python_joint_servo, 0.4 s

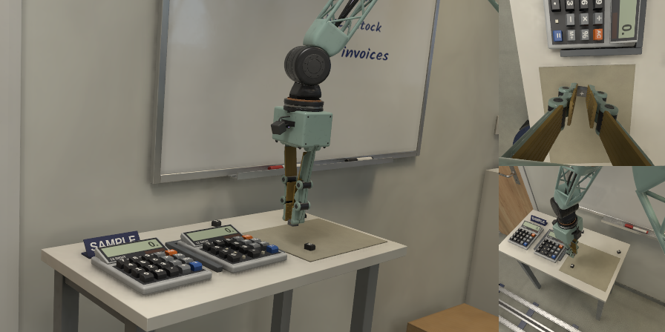R joints 29 46 102 -1 32 -18, 714 -378 883, -1 0 -100, -17 -99 0, 19. Torso joints 152. Base. Camera 1763 560 1248, -68 -71 -19, -73 68 8
arm.servo_j([0.501, 0.805, 1.783, -0.014, 0.564, -0.318])
arm.gripper.move(0.019)
torso.move(0.152)
base.move(0.000, 0.000, 0.000)

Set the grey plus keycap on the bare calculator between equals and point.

arm.servo_j([0.450, 0.842, 1.683, 0.000, 0.615, -1.011])
arm.gripper.move(0.000)
